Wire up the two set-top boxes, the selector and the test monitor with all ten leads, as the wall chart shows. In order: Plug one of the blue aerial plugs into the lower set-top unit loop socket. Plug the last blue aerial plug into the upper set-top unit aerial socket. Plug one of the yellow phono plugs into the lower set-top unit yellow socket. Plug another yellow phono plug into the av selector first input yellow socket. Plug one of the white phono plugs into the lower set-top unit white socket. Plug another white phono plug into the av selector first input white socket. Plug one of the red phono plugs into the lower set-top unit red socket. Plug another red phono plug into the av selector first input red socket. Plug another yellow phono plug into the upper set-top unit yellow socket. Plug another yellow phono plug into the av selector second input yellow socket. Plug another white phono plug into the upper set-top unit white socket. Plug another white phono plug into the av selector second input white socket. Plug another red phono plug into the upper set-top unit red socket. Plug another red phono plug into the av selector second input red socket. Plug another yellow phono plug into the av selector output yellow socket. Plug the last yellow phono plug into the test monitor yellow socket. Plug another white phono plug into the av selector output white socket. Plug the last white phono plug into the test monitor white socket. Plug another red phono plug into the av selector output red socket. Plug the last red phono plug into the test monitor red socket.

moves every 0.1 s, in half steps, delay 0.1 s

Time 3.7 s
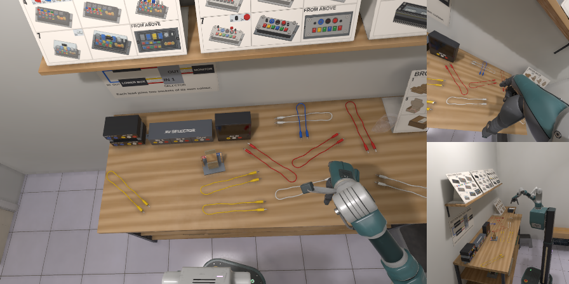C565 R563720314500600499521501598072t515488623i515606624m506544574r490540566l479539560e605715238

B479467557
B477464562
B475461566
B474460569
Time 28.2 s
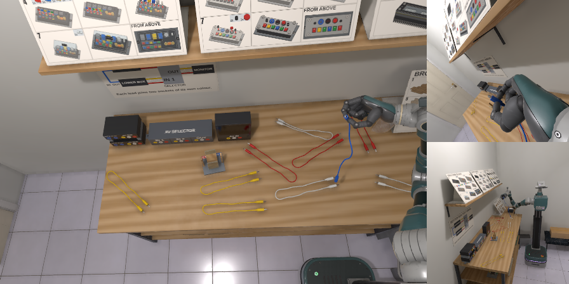C565 R579700358410530468467500594000t519535606i519555608m506545562r490543555l478542551e661761330

R498460491498510510500t501508496i502492495e475496520
R497480494498506504500t501505498i501495497
hold
hold
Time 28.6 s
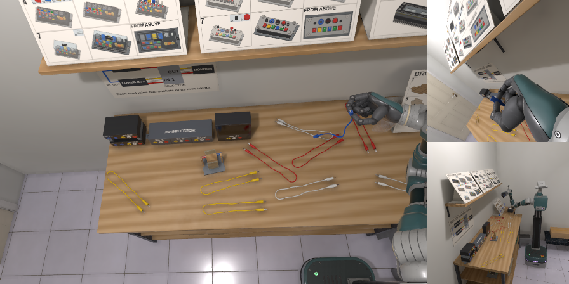C565 R579694357407526473472500596001t519535606i519556608m506545562r490543555l478542551e658760333

Rt500505498
hold
hold
R497502500
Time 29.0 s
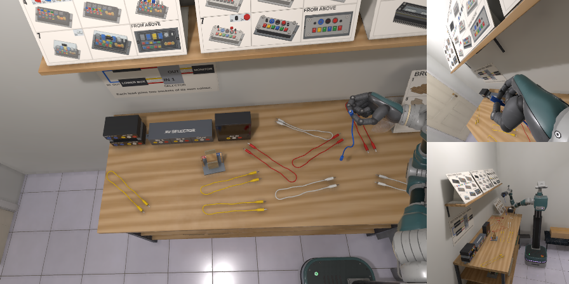C565 R579694357407526473472500596001t518534606i519556608m506545562r490543555l478542551e658760333

R496502501
hold
hold
hold
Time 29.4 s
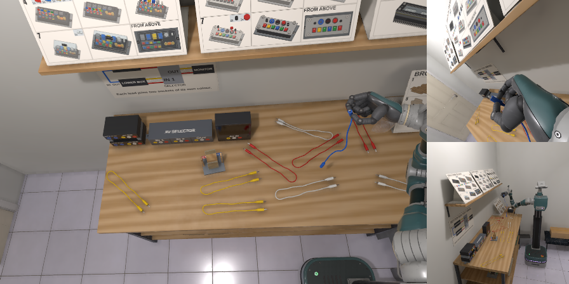C565 R579695357407526473472500596001t518534606i519556608m506545562r490543555l478542551e658760332

hold
hold
hold
hold
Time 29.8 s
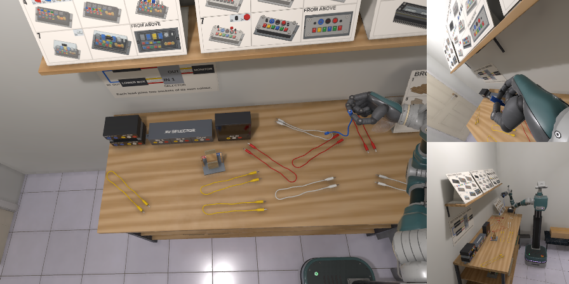C565 R579695357407526473472500596001t518534606i519556608m506545562r490543555l478542551e658760332

hold
hold
hold
hold
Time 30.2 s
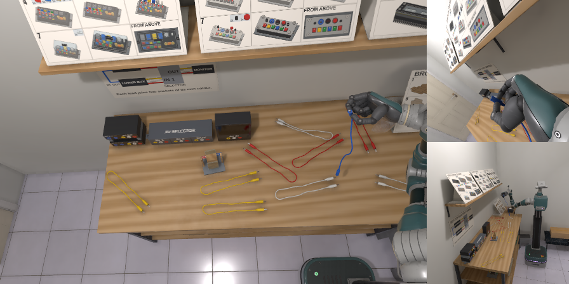C565 R579695357407526473472500596001t518534606i519556608m506545562r490543555l478542551e658760332

hold
hold
hold
hold
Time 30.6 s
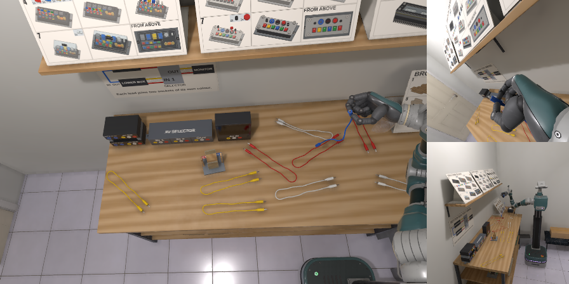C565 R578695357407526473472500596001t518534606i519556608m506545562r490543555l478542551e658760332

hold
hold
hold
hold
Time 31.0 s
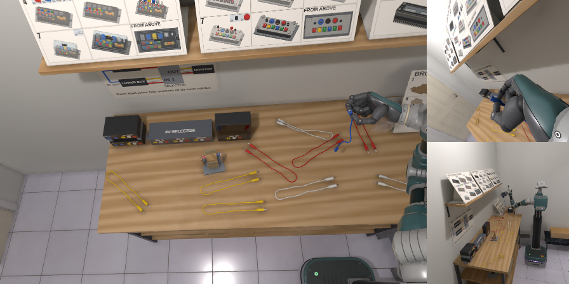C565 R579695357407526473472500596001t518534606i519556608m506545562r490543555l478542551e658760332

hold
hold
hold
hold
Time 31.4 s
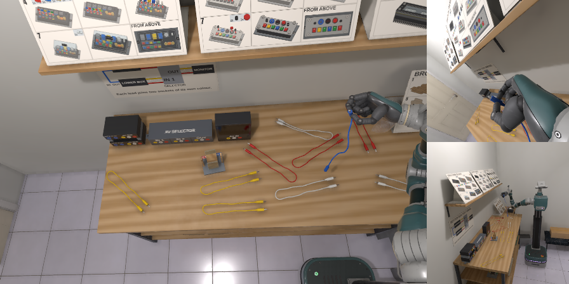C565 R579695357407526473472500596001t518534606i519556608m506545562r490543555l478542551e658760332

hold
hold
hold
hold
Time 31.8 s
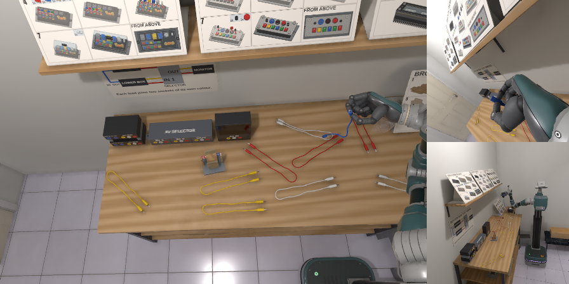C565 R579695357407526473472500596001t518534606i519556608m506545562r490543555l478542551e658760332

hold
hold
hold
hold
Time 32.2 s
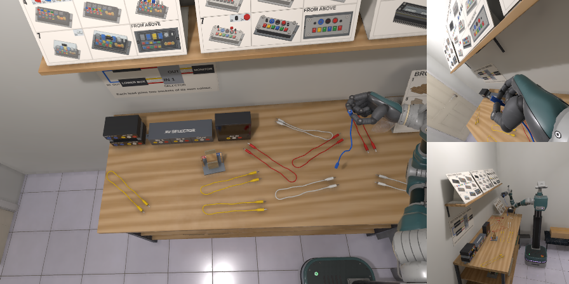C565 R579695357407526473472500596001t518534606i519556608m506545562r490543555l478542551e658760332

hold
hold
hold
hold
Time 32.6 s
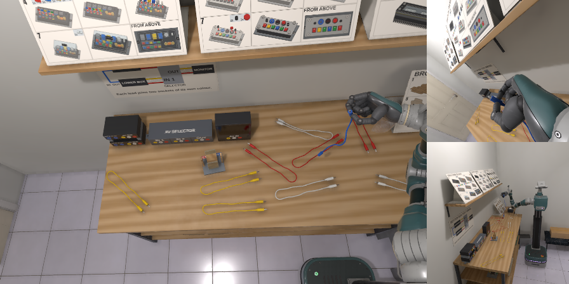C565 R579695357407526473472500596001t518534606i519556608m506545562r490543555l478542551e658760332

hold
hold
hold
hold
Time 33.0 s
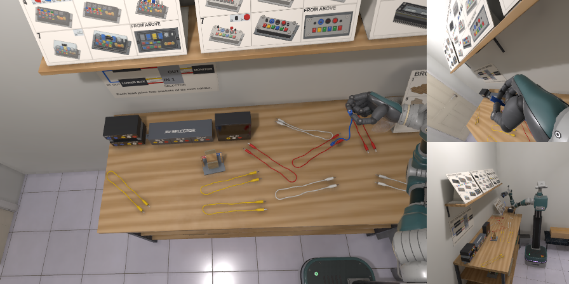C565 R579695357407526473472500596001t518534606i519556608m506545562r490543555l478542551e658760332

hold
hold
hold
hold
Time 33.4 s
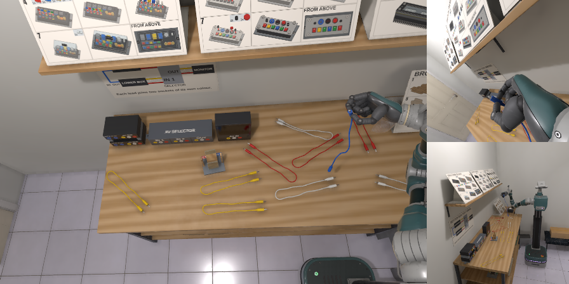C565 R579695357407526473472500596001t518534606i519556608m506545562r490543555l478542551e658760332

hold
hold
hold
hold
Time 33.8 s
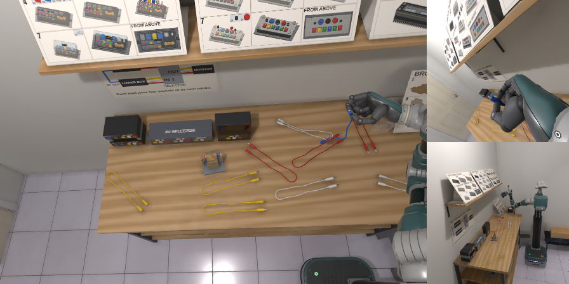C565 R579695357407526473472500596001t518534606i519556608m506545562r490543555l478542551e658760332

hold
Rt499505498
hold
hold
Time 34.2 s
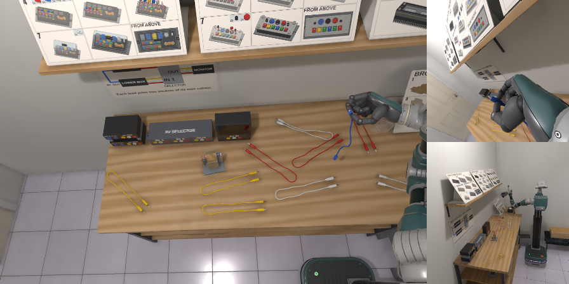C565 R579695357407526473472500596001t517534606i519556608m506545562r490543555l478542551e658760332

hold
hold
hold
hold
